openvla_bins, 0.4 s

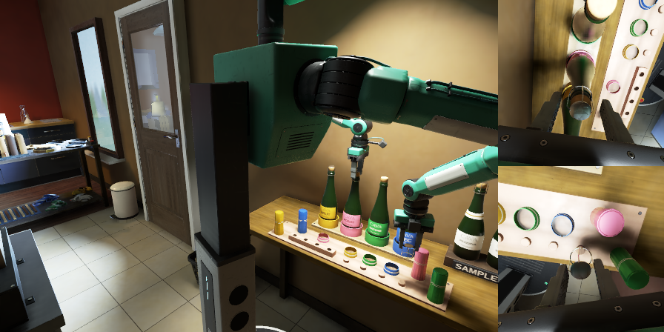R 546 272 948, 3 95 31, 92 10 -39, 36. L 475 33 1224, 2 95 30, -68 23 -70, 55. Base. Camera 700, -2 -95 -30

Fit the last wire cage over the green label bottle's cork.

114 67 148 126 73 110 77 110 102 122 135 138 131 128 128 128 128
